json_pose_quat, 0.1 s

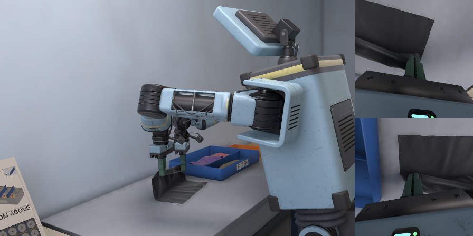R 540 -39 79, 0 0 -100, -44 90 0, 3. L 510 141 107, 1 0 -100, -21 98 -1, 2. Base. Camera -451 1272 534, 60 -78 -14, -79 -60 -5
{"right": {"position": [0.540, -0.039, 0.079], "rotation": [0.002, 0.224, -0.975, 0.000], "gripper": 0.003}, "left": {"position": [0.510, 0.141, 0.107], "rotation": [0.003, -0.104, 0.995, -0.002], "gripper": 0.002}, "base": [0.000, 0.000, 0.000]}

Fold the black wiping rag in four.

{"right": {"position": [0.525, -0.042, 0.078], "rotation": [0.002, 0.234, -0.972, 0.000]}, "left": {"position": [0.492, 0.137, 0.106], "rotation": [0.002, -0.105, 0.994, -0.002], "gripper": 0.000}}
